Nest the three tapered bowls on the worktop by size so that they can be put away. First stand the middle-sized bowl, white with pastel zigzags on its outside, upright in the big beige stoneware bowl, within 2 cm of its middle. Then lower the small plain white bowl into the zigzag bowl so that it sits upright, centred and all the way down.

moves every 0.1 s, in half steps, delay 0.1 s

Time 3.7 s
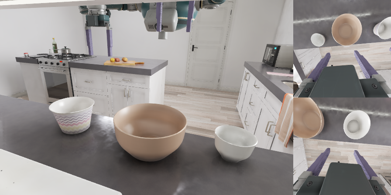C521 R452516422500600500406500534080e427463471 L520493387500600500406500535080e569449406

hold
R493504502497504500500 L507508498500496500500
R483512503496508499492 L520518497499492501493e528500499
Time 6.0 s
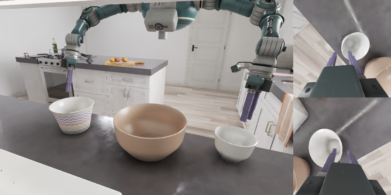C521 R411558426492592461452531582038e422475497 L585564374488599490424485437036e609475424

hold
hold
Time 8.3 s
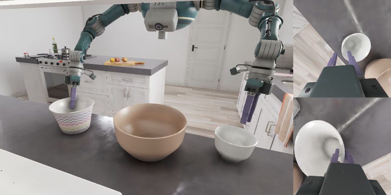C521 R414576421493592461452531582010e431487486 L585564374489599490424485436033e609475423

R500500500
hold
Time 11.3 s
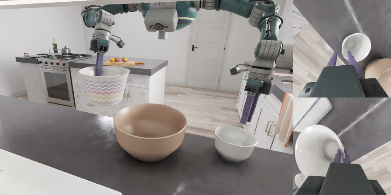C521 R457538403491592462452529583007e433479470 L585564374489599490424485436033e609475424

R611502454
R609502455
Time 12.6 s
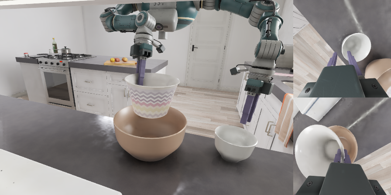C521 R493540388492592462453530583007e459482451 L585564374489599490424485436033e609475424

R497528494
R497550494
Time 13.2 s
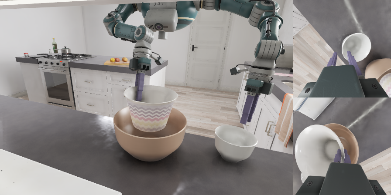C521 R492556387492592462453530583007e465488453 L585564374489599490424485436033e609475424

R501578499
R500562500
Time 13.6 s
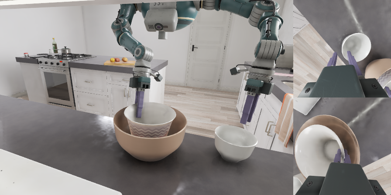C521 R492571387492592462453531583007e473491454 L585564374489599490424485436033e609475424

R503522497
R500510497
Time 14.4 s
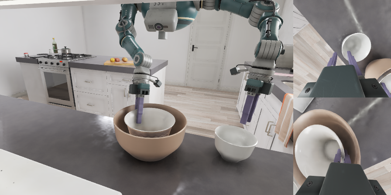C521 R492574387494592461453531582007e475492454 L585564374489599490424485436033e609475424

R501500499500500500512
hold
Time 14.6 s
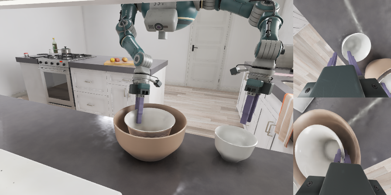C521 R492574387493592462453531583007e476492454 L585564374489599490424485436033e609475424

hold
hold
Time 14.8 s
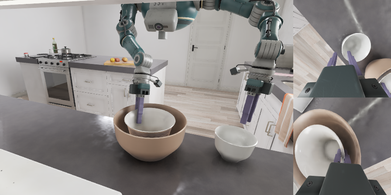C521 R492574387494592462453531583014e476492454 L585564374489599490424485436033e609475424

hold
hold
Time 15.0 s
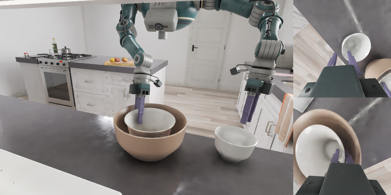C521 R492574387494592461453531582019e476492454 L585564374489599490424485436033e609475424

hold
R497488503500500503500 L499510499
R493472507 L494522497
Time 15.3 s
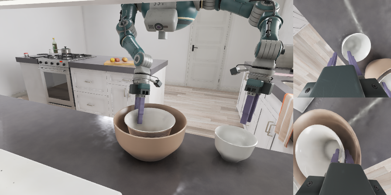C521 R492574387494592461453531582019e475492454 L585564374489599490424485436033e608475423

R489448514 L491536497
R485426522 L490544496
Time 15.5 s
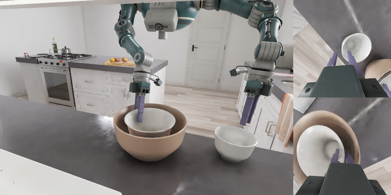C521 R491571388493592461453531582019e469491454 L584567374489599490424485436033e606477423

R479410530 L490544493
R473404537500500500524 L491536495500500500467
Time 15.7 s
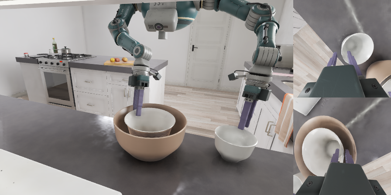C521 R490563390492592461453531582019e460489455 L583572373489599490424485436033e602481422

R454416551 L496520496
R435436562500500500540 L499508499
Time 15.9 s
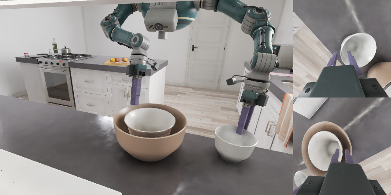C521 R487553394493592461452531582019e451486458 L582575373489599490424485436033e600483422

R422458572501500499540
R420470572503500500540
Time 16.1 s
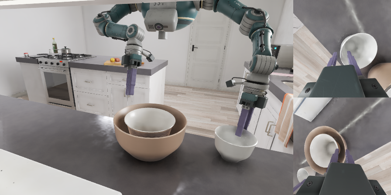C521 R480547401493592460453532582031e441484464 L582575373489599490424485437033e600483422

R431482561501500501540
R449488545501500501536
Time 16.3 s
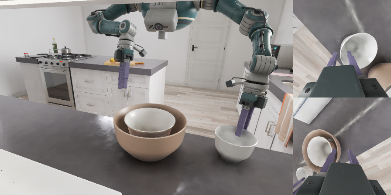C521 R472544408493592461452531582049e435481470 L582575373489599490424485436032e600483422

R472494526
R489496512
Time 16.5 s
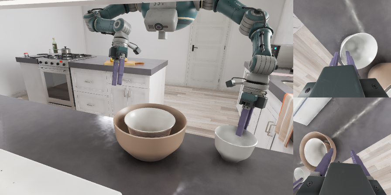C521 R467543412492592461452531582071e432480474 L582575373489599490424485436010e600483422

L500500500
R499500499
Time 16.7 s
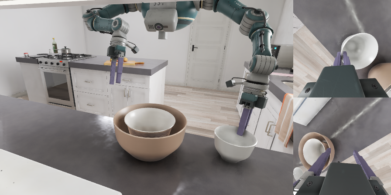C521 R467543413492592461452531582080e431480474 L582575373489599490424485436006e600483422

hold
hold
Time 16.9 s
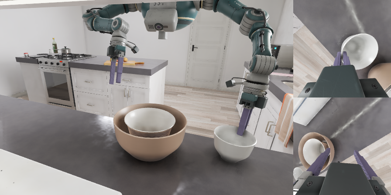C521 R467543413492592461452531582080e432480474 L582575373489599490424485436006e600483422

hold
L500484500
L500466500
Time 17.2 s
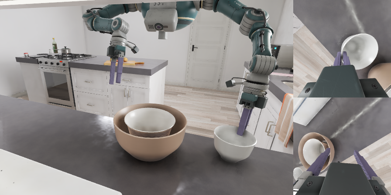C521 R467543413492592461452531582080e432480474 L582575373489599490424485436006e601482422

L497438497499500501500
L492416500
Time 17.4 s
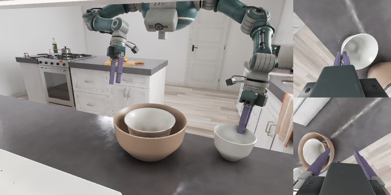C521 R467543413492592461452531582080e432480474 L582571373489599491424486436006e604479422

L482400502
L470396502
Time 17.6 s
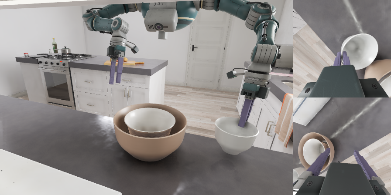C521 R467543413492592461452531582080e432480474 L581562373489599490424486436006e609474423

L452400504
L435410507
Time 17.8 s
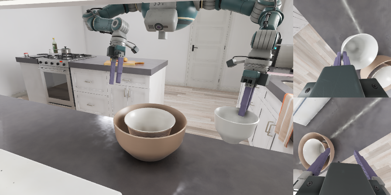C521 R467543413492592461452531582080e432480474 L577550374489599490424486436006e611470423

L417426512e487480482
L404444513e473488474
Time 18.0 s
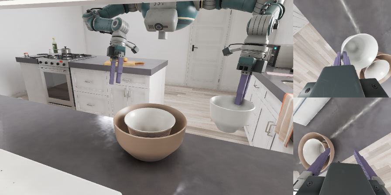C521 R467543413492592461452531582080e432480474 L569542375490599490424486436006e610468422

L394464515e458498468
L390480517e447508466
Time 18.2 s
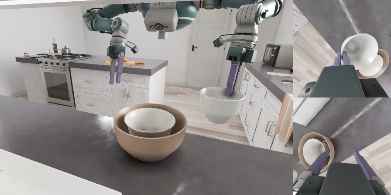C521 R467543413492592461452531582080e432480474 L559538376490599490424486436006e606467418

L389492518e438510466
L387500517
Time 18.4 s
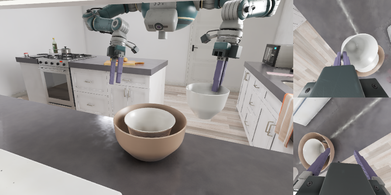C521 R467543413492592461452531582080e432480474 L548537378490599490424486436006e599468415

L387504514
L390508517
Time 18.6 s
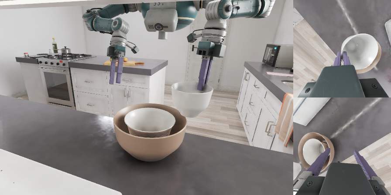C521 R467543413492592461452531582080e432480474 L539538379490599490424486436006e591470412

L397506515
L406504515
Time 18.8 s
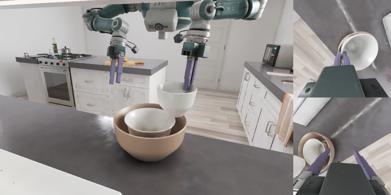C521 R467543413492592461452531582080e432480474 L528539381490599490424486436006e582472410

L429502510
L449502507
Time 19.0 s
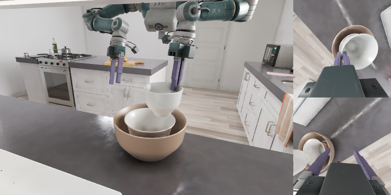C521 R467543413492592461452531582080e432480474 L519539383490599491424486436006e575473409

L473500502
hold
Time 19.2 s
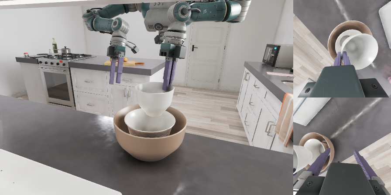C521 R467543413492592461452531582080e432480474 L515539383489599490424486436006e572473409

hold
hold
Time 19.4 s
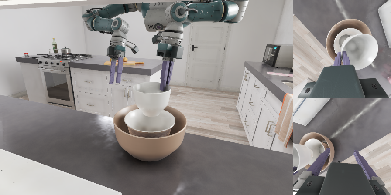C521 R467543413492592461452531582080e432480474 L515539383489599490424485436006e572473409

L497512500
L494528500
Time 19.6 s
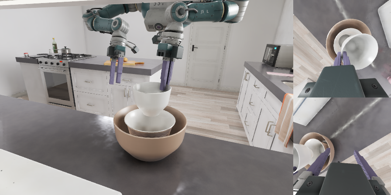C521 R467543413492592461452531582080e432480474 L514540383489599490424485436006e572473410

L492548500
L493562499499500501500
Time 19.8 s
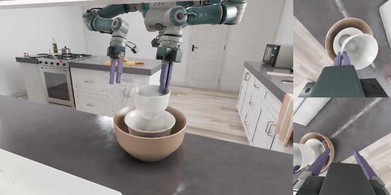C521 R467543413492592461452531582080e432480474 L514545383489599490424486436006e571476410

R500500500 L494578500
L496584499e475532518
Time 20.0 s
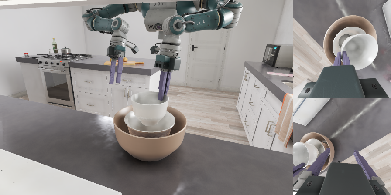C521 R467543413492592461452531582080e432480474 L513553383489599491424485436006e568479412

L499582499
L500574497
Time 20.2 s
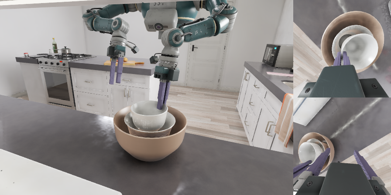C521 R467543413492592461452531582080e432480474 L513561383489599491424485436006e565482414

L500560500
L499542499
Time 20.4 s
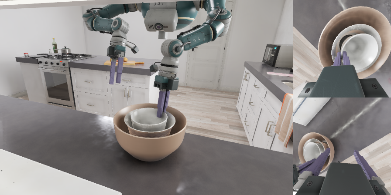C521 R467543413492592461452531582080e432480474 L513568383489599491424485436006e562485416

L499528499
L500520497
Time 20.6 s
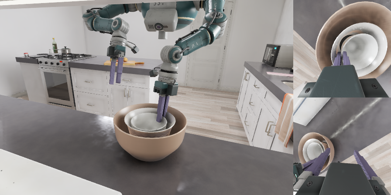C521 R467543413492592461452531582080e432480474 L513571383489599490424485436006e560487418

L500512500
hold
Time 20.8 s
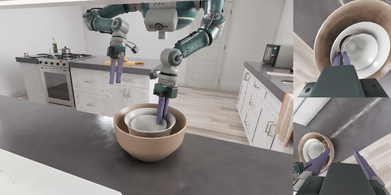C521 R467543413492592461452531582080e432480474 L513572383488599490424485437006e560487418

hold
hold
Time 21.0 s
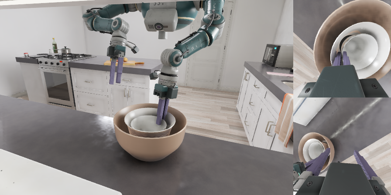C521 R467543413492592461452531582080e432480474 L513572383488599490424484437006e560487418

L500498500499500501500
hold
hold
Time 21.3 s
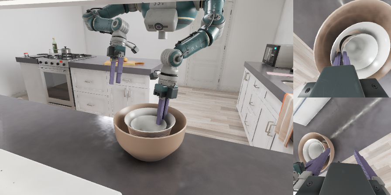C521 R467543413492592461452531582080e432480474 L513572383488599490424484437006e560488418

hold
L500500500500500500510
L500500500500500500505
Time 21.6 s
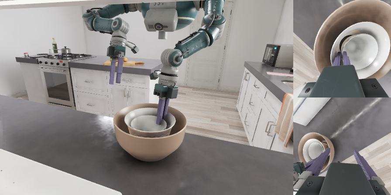C521 R467543413492592461452531582080e432480474 L513572383488599490424484437006e560487418

hold
hold
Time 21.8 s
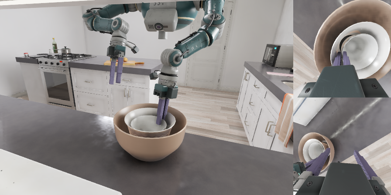C521 R467543413492592461452531582080e432480474 L513572383488599490424484437013e560487418

L503496500501500499500
L506482503
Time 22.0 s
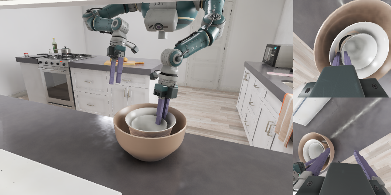C521 R467543413492592461452531582080e432480474 L513572383488599490424484437011e560487418

L509464505
L513446510
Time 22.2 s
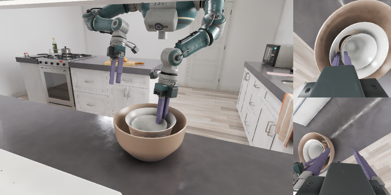C521 R467543413492592461452531582080e432480474 L513570384488599490424485437011e563486417

L519430515
L529416519
